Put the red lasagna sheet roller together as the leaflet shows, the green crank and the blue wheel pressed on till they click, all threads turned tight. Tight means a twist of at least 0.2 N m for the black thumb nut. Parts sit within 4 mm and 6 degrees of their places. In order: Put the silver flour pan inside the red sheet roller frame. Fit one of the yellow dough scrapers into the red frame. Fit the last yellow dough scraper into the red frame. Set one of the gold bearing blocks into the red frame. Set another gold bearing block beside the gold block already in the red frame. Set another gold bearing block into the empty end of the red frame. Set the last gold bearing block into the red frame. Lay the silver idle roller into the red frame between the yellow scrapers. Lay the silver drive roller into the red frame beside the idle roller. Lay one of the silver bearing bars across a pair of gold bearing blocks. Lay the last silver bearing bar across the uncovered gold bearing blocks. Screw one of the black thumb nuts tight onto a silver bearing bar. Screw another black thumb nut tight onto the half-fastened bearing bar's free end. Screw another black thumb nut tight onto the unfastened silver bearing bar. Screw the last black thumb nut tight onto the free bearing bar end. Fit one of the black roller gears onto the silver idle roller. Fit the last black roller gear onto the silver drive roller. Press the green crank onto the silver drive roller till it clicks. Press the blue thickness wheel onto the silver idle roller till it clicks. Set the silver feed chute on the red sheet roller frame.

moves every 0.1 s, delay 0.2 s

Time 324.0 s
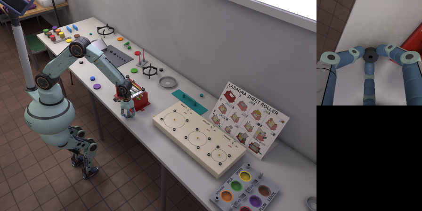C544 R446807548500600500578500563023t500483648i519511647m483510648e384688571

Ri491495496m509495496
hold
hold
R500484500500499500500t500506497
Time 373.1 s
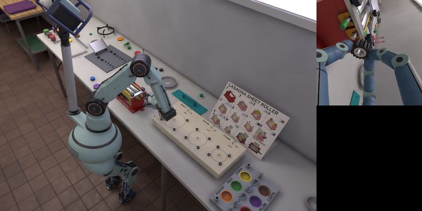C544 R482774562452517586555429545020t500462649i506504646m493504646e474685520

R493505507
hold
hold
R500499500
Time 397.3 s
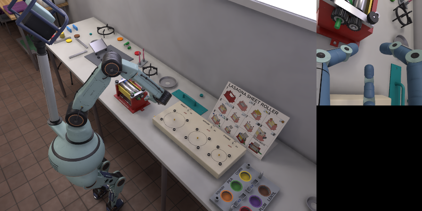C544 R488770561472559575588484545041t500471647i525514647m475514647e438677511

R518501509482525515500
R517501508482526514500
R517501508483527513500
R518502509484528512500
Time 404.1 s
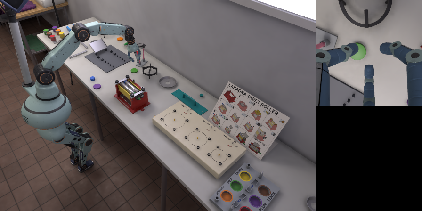C544 R454776675520598495439508421041t500471647i525514647m475514647e368697635

B503537500
B503537499
B503535499
B504535500
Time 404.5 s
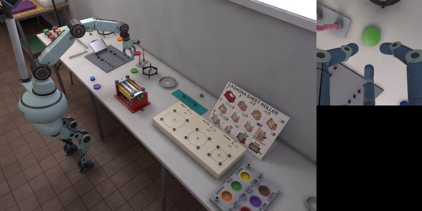C544 R443776688520598495439508421041t500471647i525514647m475514647e357697648

B504534500
B503533500
B503532500
B503531500
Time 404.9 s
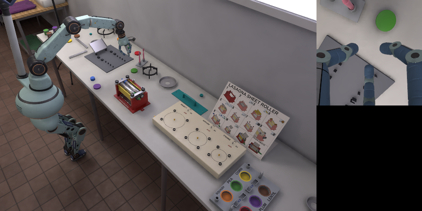C544 R434776700520598495439508421041t500471647i525514647m475514647e348697660

B502529500
B502528500
B503527500
B503525499
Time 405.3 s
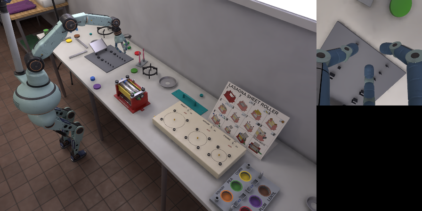C544 R425776710520598495439508421041t500471647i525514647m475514647e339697671

B502523499
B502522500
B502521500
B502520500
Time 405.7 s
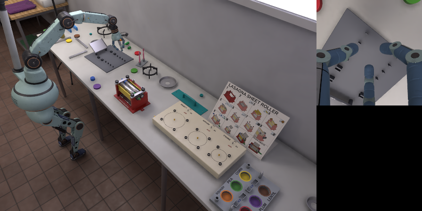C544 R418776719520598494439508421041t500471647i525514647m475514647e332697679

B501517500
B501515500
B501514500
B501512500
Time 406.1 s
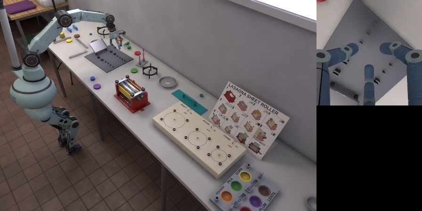C544 R412776726520598494439508421041t500471647i525514647m475514647e327697686

B501510500
B501509500
B501507500
B501505500
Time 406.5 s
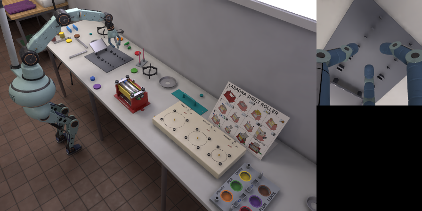C544 R409776730520598494439508421041t500471647i525514647m475514647e323697690

B500503500
B500502500
B506503500
B518507500
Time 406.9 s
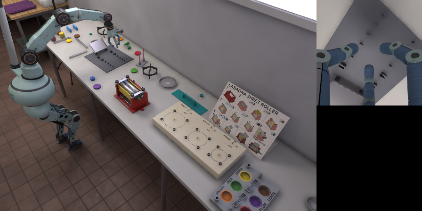C544 R408776732520598494439508421041t500471647i525514647m475514647e322697692

B532513500
B544518500
B551520500
B553520500
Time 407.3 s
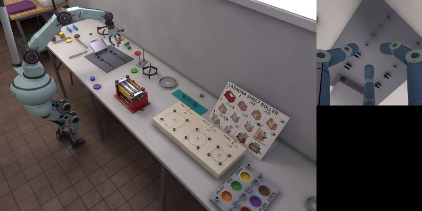C544 R410776738520598495439509421041t500471647i525514647m475514647e325697699

B548519500
B539516500
B528511500
B514505500
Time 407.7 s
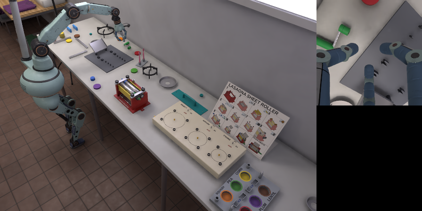C544 R421777761520598494439508421041t500471647i525514647m475514647e335697721

hold
hold
hold
hold
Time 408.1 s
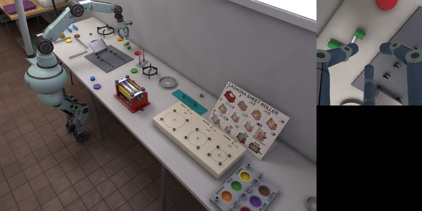C544 R424777769520598494439508421041t500471647i525514647m475514647e338697729

hold
hold
hold
R513506507
